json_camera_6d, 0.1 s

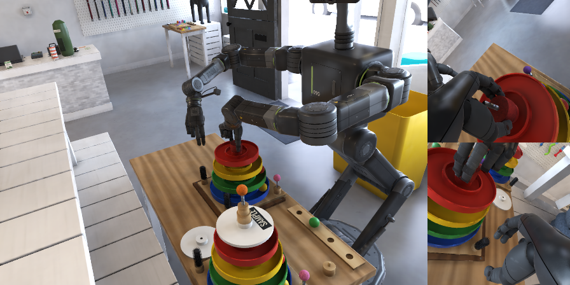R -51 -15 1381, 10 87 48, 3 48 -88, 49, tips 15 15 124, 23 79 125, 6 79 125, -10 41 66, -21 39 60. L 86 9 1266, 10 87 48, 18 46 -87, 37, tips 16 -20 124, 24 -72 125, 6 -72 125, -10 -42 57, -22 -41 51. Base. Camera 845, -10 -87 -48
{"right": {"position": [-0.051, -0.015, 1.381], "rotation": [0.995, -0.101, -0.026, 0.026, 0.477, -0.879], "gripper": 0.049, "thumb": [0.015, 0.015, 0.124], "index": [0.023, 0.079, 0.125], "middle": [0.006, 0.079, 0.125], "ring": [-0.010, 0.041, 0.066], "little": [-0.021, 0.039, 0.060]}, "left": {"position": [0.086, 0.009, 1.266], "rotation": [0.978, -0.176, 0.112, 0.183, 0.458, -0.870], "gripper": 0.037, "thumb": [0.016, -0.020, 0.124], "index": [0.024, -0.072, 0.125], "middle": [0.006, -0.072, 0.125], "ring": [-0.010, -0.042, 0.057], "little": [-0.022, -0.041, 0.051]}, "base": [0.000, 0.000, 0.000]}

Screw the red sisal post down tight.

{"right": {"position": [-0.052, -0.015, 1.381], "rotation": [0.995, -0.101, -0.026, 0.026, 0.477, -0.879], "gripper": 0.049, "thumb": [0.015, 0.015, 0.124], "index": [0.023, 0.078, 0.125], "middle": [0.006, 0.080, 0.125], "ring": [-0.010, 0.040, 0.066], "little": [-0.021, 0.039, 0.060]}, "left": {"position": [0.085, 0.008, 1.267], "rotation": [0.959, 0.041, -0.280, -0.264, 0.485, -0.834], "gripper": 0.022, "thumb": [0.017, -0.040, 0.119], "index": [0.023, -0.062, 0.123], "middle": [0.006, -0.064, 0.122], "ring": [-0.010, -0.042, 0.056], "little": [-0.021, -0.041, 0.052]}, "base": [0.000, 0.000, 0.000]}
